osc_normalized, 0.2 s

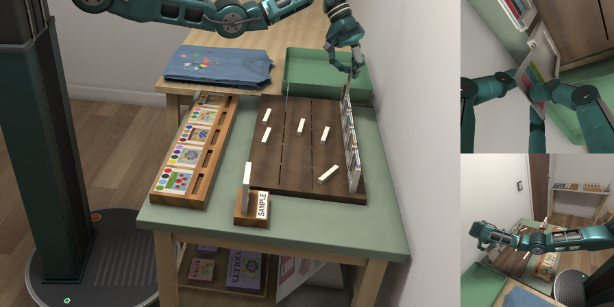R 748 49 145, 29 7 -96, -36 93 -4, 21, tips 0 -27 152, 0 0 145, -25 14 153. Base. Camera 376 -1119 649, 4 83 -56, 100 -2 3

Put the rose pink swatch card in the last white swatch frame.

[-0.002, -0.019, -0.006, -0.010, 0.003, 0.000, 0.68, 0.000, 0.000, 0.000, 0.000, 0.000, 0.000, 0.000, 0.000, 0.000, 0.000, 0.000, 0.000]
